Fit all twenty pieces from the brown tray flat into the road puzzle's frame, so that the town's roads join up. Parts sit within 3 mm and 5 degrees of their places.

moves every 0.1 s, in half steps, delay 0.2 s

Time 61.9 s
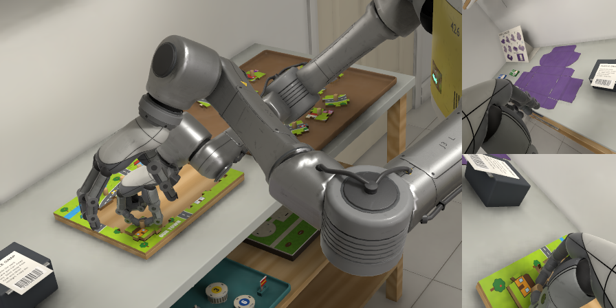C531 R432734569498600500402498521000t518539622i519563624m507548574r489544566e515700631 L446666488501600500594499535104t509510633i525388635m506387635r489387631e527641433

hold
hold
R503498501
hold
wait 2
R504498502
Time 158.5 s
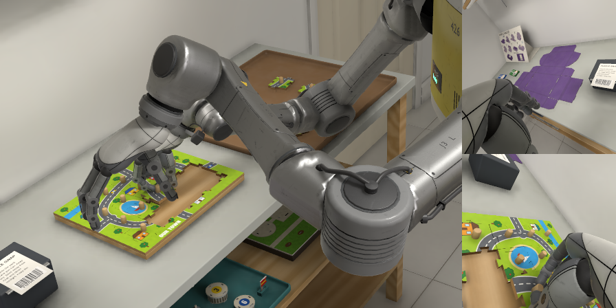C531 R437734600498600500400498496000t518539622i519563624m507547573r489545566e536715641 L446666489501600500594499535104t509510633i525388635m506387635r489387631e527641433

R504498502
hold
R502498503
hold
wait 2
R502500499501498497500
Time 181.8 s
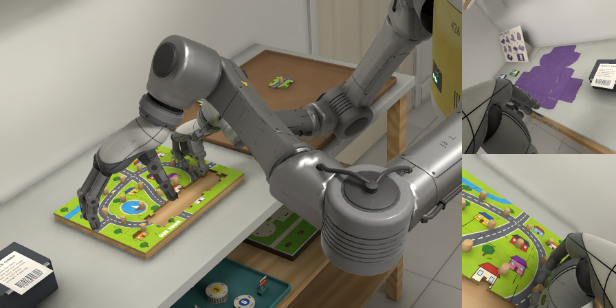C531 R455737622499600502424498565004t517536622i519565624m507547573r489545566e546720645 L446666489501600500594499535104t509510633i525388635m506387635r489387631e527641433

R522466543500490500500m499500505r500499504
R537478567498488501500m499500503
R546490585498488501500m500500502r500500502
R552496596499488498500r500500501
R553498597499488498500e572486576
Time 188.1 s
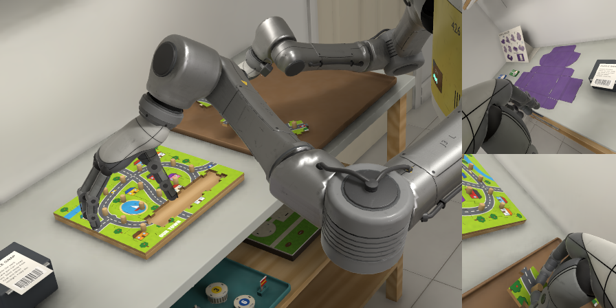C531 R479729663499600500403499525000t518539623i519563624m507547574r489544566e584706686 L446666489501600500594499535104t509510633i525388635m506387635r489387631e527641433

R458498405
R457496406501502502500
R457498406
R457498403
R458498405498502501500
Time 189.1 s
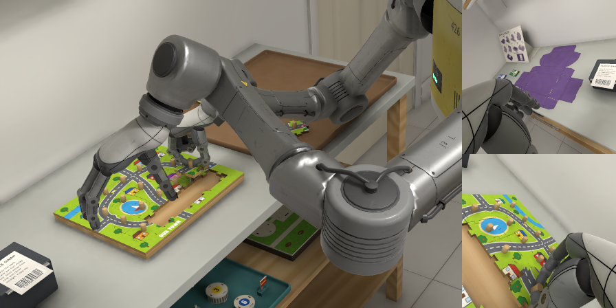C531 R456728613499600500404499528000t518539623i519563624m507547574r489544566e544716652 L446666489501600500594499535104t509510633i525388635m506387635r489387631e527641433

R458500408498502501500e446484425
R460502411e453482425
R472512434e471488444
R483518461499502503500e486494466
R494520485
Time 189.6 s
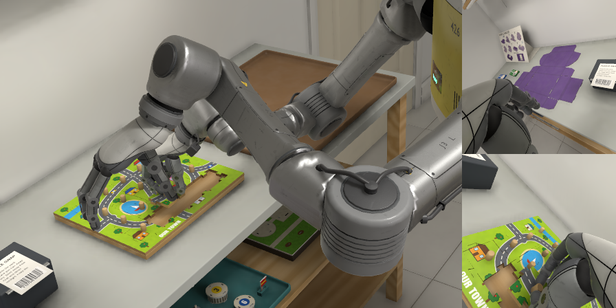C531 R443729588499600501405498530000t518539623i519563624m507547574r489544566e529712632 L446666489501600500594499535104t509510633i525388635m506387635r489387631e527641433

R501518497
R502512503
hold
hold
hold
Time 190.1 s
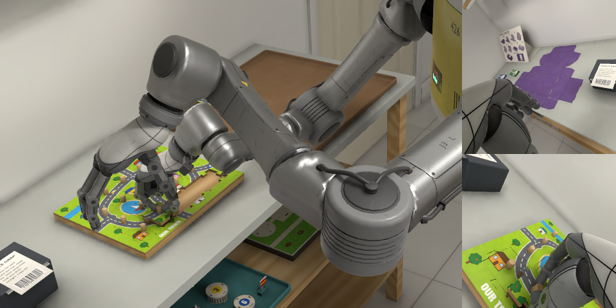C531 R440734580498600501405498531000t518539623i519563624m507547574r489544566e528712627 L446666489501600500594499535104t509510633i525388635m506387635r489387631e527641433

hold
hold
R502500503
hold
R502498503
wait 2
R503500501499500496500
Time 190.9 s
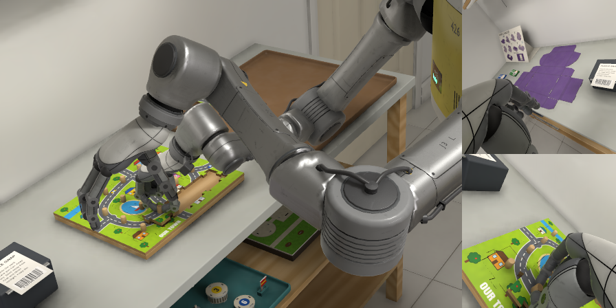C531 R440734580498600501405497531000t518539623i519563624m507547574r489544566e528713628 L446666488501600500594499535104t509510633i525388635m506387635r489387631e527641433

R504502502497500492500
R502502503
R502502503
R501504502
R501506502
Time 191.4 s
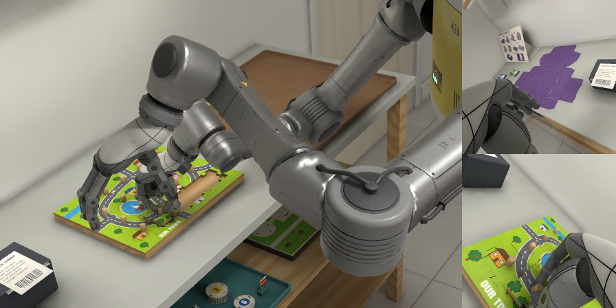C531 R440735580501600500405501531000t518539623i519563624m507547574r489544566e528712627 L446666488501600500594499535104t509510633i525388635m506387635r489387631e527641433

hold
R503500501
hold
hold
R501502502i500497500
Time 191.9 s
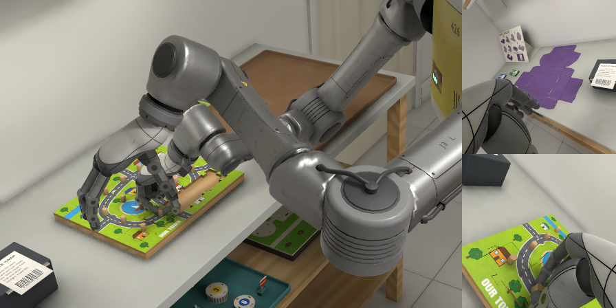C531 R440736580501600500405501531000t518539623i519563624m507547574r489544566e528713628 L446666488501600500594499535104t509510633i525388635m506387635r489387631e527641433

R501504502t500501500i500499500
Rt500499500i500500499
R503500501i500501499
Rt500499500
R501496502t500499500i500501500
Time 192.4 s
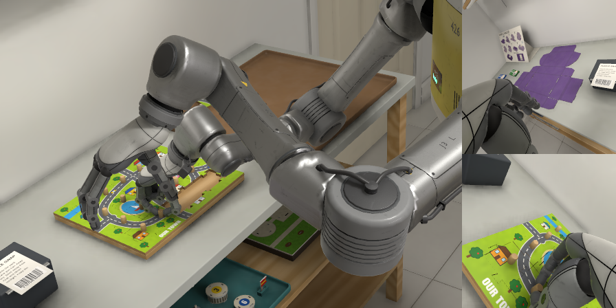C531 R440737580501600500405501531002t517538623i519564624m507547574r489544566e529713627 L446666488501600500594499535104t509510633i525388635m506387635r489387631e527641433

R501482502500496500500t500497500i500503500
R506466505500490500500t499494500i499506500m500500502r500500502
R523464526500482500500t499493500i499507500m500500504r500499504
R542472546500478500500m500500505r500499504
R557484565500476500500r500500503e540510582
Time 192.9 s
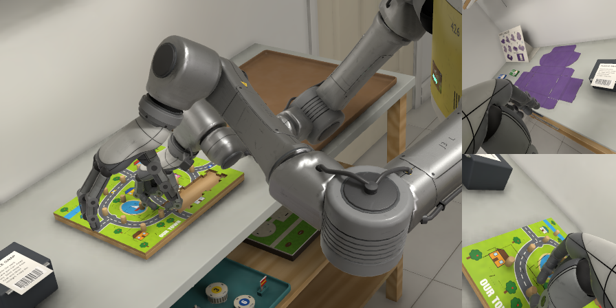C531 R440733580501600500404501527007t517534623i518568624m507547574r489544566e528712629 L446666488501600500594499535104t509510633i525388635m506387635r489387631e527641433

R564494575500474500500m499500502r500500502
R569498579499472498500
R568500577499474498500m500500501
R568500577500474500500
R570500576500474500500
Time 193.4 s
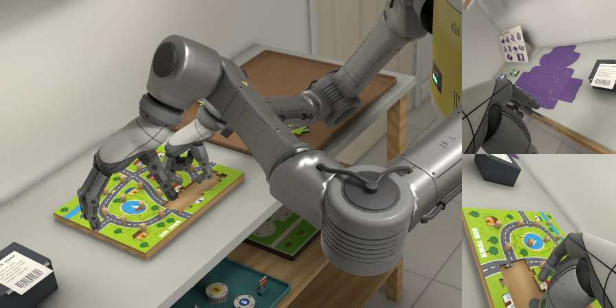C531 R457729599500600500400500502014t516529623i518573624m506547579r489543571e541715650 L446666489501600500594499535104t509510633i525388635m506387635r489387631e527641433

R570500576499474498500
R569500579499474498500
R569500579499474498500
R568500577501474497500
R567500575502474499500
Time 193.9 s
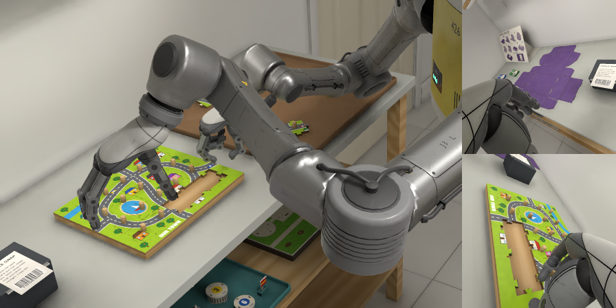C531 R475730620500600500403500477014t516529623i518573624m507547580r489543571e562711675 L446666489501600500594499535104t509510633i525388635m506387635r489387631e527641433

R570500576500474500500
R570500576499474498500
R570500576499474498500
R567500575500474500500
R567500575500476500500
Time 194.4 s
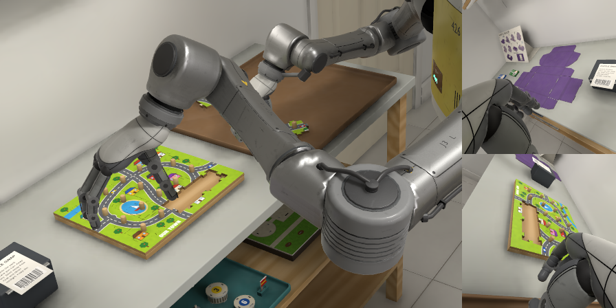C531 R493730641500600500411500454014t516529623i518573624m507547580r489543571e588695696 L446666489501600500594499535104t509510633i525388635m506387635r489387631e527641433

R570500576499476498500
R566500571499474498500
R555506562500476500500
R543514548500482500500
R525520529501488497500
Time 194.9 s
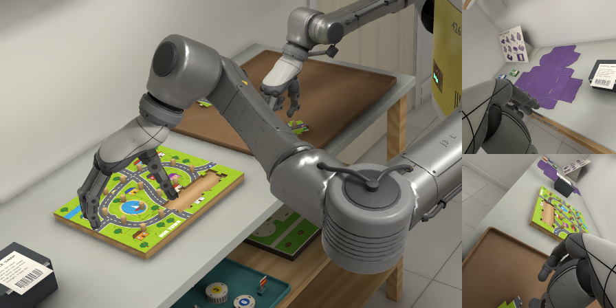C531 R510730659499600500424499435014t516529623i518573624m507547580r489543571e609668708 L446666489501600500594499535104t509510633i525388635m506387635r489387631e527641433

R512520511501494497500
R505512504502498499500
hold
R503498498
hold
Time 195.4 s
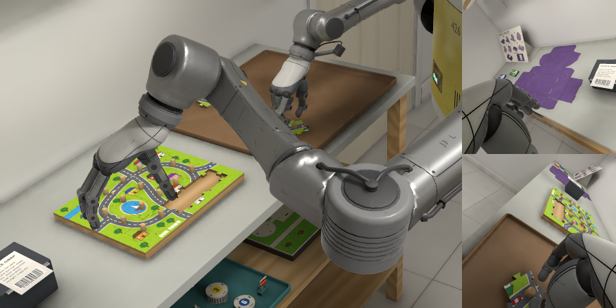C531 R516735667500600500431499428014t516529623i518573624m507547580r489543571e613661709 L446666489501600500594499535104t509510633i525388635m506387635r489387631e527641433

hold
hold
R501498497
R502498496
hold
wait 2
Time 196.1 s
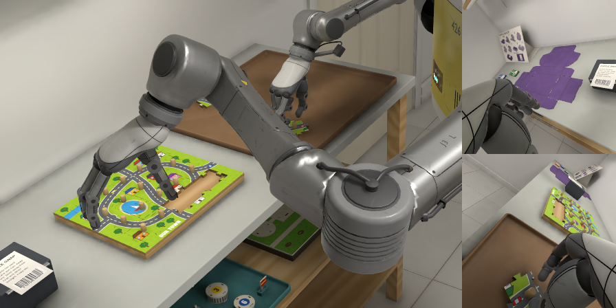C531 R516735666500600500431500428014t516529623i518573624m507547580r489543571e613661709 L446666489501600500594499535104t509510633i525388635m506387635r489387631e527641433

R501508497t501504500i500496500
R502518496t501506500i500495500
R502518499t501506500i501495500
R502514499t501506500i501495500
Rt501506500i501495500
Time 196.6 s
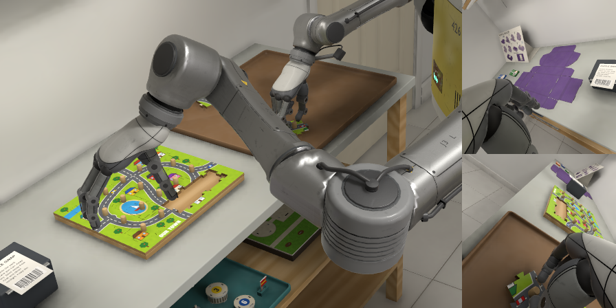C531 R516737666500600500431500428008t517534623i518569624m507547580r489543571e613663709 L446666489501600500594499535104t509510633i525388635m506387635r489387631e527641433

Rt501506500i500495500
Rt501506500i500494500
Rt500503498i500497498m500500499r500500499
Rt500503498m500500497r500500497
R502496499m500500497
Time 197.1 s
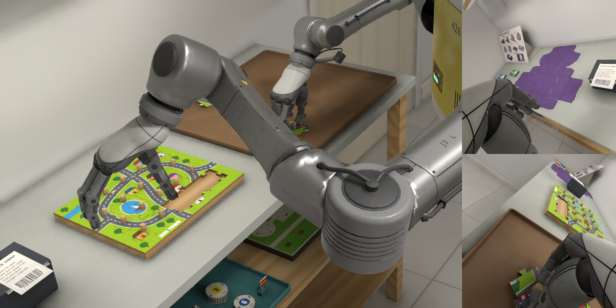C531 R516739666500600500431500428000t518540623i518564625m507547580r489543571e613664709 L446666489501600500594499535104t509510633i525388635m506387635r489387631e527641433

R502484499500496500500t500503499m500500497r500500497
R501472497500492500500t500503499m500500497r500501498
R496460491500488500500
R485454479500486500500
R461464454500484500500
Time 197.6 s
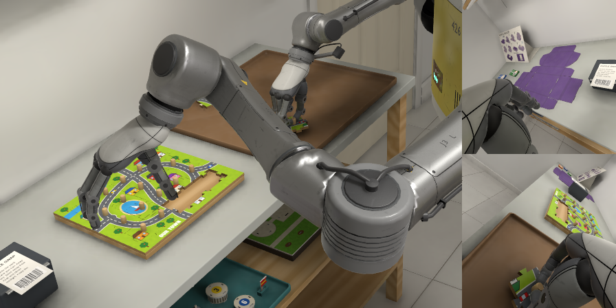C531 R516736666500600500433500426000t518540622i519564624m507547576r489544567e612662710 L446666489501600500594499535104t509510633i525388635m506387635r489387631e527641433

R441478432498484501500
R429488422498484501500e397542496
R429494418498484501500t500503499m500501499r500500499e396554487
R430496417498484501500e395560478
R430496417498484501500e395562468
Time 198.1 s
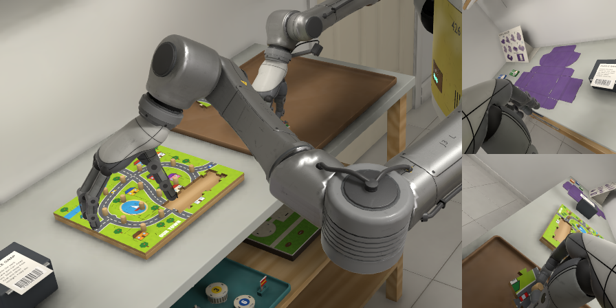C531 R504729653500600500444500417000t518540622i519564624m507547575r489544567e594662711 L446666489501600500594499535104t509510633i525388635m506387635r489387631e527641433

R430496417499484503500e394560459
R430496420499484503500e398554454
R430496420498484501500
R429496418498484501500
R430496417499486503500
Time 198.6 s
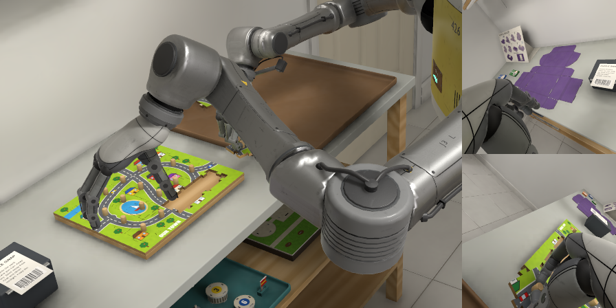C531 R484729631500600499458499409000t518540622i519564624m507548574r489544566e566678703 L446666489501600500594500535104t509510633i525388635m506387635r489387631e527641433

R431496418499486503500
R433496420499484503500
R431496421499484503500
R431498421498484501500
R435502423498484501500
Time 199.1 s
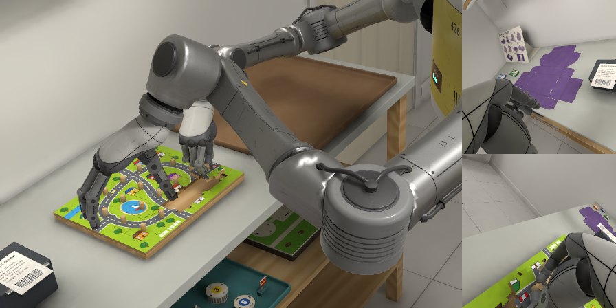C531 R462729606500600499474499404000t518540622i519564624m507548574r489544566e539685685 L446666489501600500594500535104t509510633i525388635m506387635r489387631e527641433

R452512441499486503500
R471518464499490503500
R488520486499494503500t499503499
R499518498499496503500t499503499
R504510502t499503499i501497499
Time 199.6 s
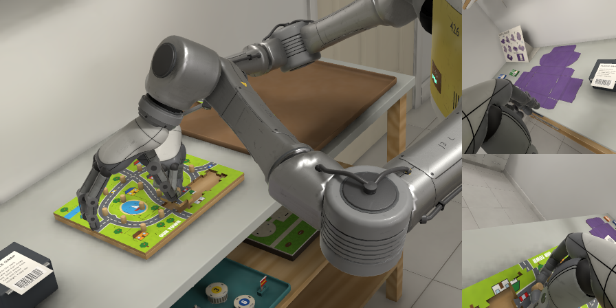C531 R448732591500600498486498401000t518540622i519564624m507548574r489544566e521686667 L446666489501600500594499535104t509510633i525388635m506387635r489387631e527641433

Rt499503499
Rt499503499
Rt499503499
Rt499503499
Rt499503499
Rt499503499
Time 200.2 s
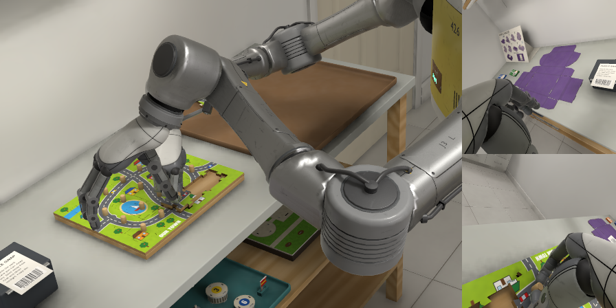C531 R448734591499600498487498401000t518540622i519564624m507548574r489544566e521687666 L446666489501600500594499535104t509510633i525388635m506387635r489387631e527641433

Rt499503499
Rt499503499
Rt499503499
R503498501t499503499
Rt499503499
Rt499503499
Rt499503499
R501500502500502500500t499503499
R501502502500506500500t499503499
R501502502500506500500t499503499
R500500500t499503499
R500502500t499503499
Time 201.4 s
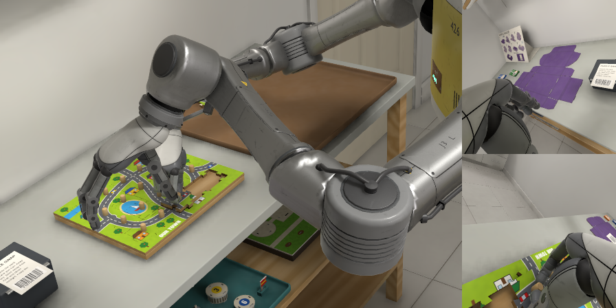C531 R448734591499600498485498401000t518540622i519564624m507548574r489544566e522688666 L446666489501600500594499535104t509510633i525388635m506387635r489387631e527641433

R502506499t499503499
R503506501t499503499
Rt499503499
Rt499503499
Rt499503499
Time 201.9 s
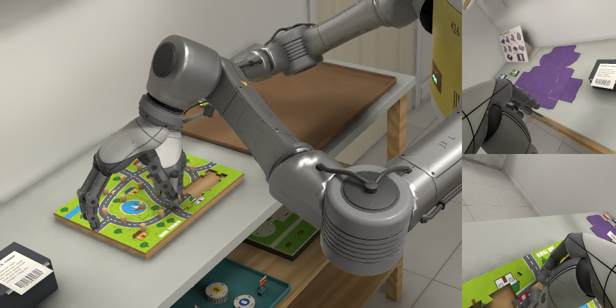C531 R448736591499600498484498401000t518540622i519564624m507548574r489544566e522689666 L446666489501600500594499535104t509510633i525388635m506387635r489387631e527641433

Rt499503499
R503500501t500501499i500498499
R503502501t500500499i500499500
R502504499500502500500t500499500i500501500
hold
Rt500499500i500502500
Rt500499500
